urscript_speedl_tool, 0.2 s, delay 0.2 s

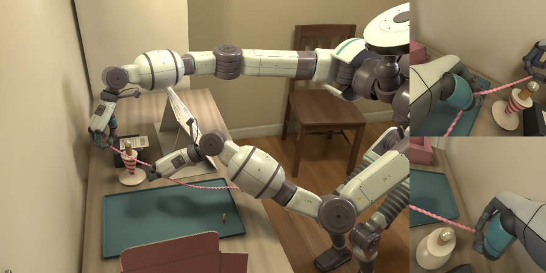R -361 823 1125, 2 100 2, -53 3 -85, 0, tips 24 47 134, 28 66 136, 9 55 81. L -185 862 1027, -57 69 45, 62 0 79, 0, tips 21 -51 153, 33 -62 155, 9 -62 155. Base. Camera 1759, 0 57 82, 100 0 0

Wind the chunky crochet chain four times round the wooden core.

speedl(in_tool([0.000, 0.000, 0.000, 0.00, 0.00, 0.00]), a=5) # right
rq_move(255) # right
set_thumb([0.000, 0.000, 0.000]) # right
set_index([0.000, 0.000, 0.000]) # right
set_middle([0.000, 0.000, 0.000]) # right
speedl(in_tool([0.000, 0.000, 0.000, 0.00, 0.00, 0.00]), a=5) # left
rq_move(255) # left
set_thumb([0.000, 0.000, 0.000]) # left
set_index([0.000, 0.000, 0.000]) # left
set_middle([0.000, 0.000, 0.000]) # left
set_base([0.000, 0.000, 0.00])
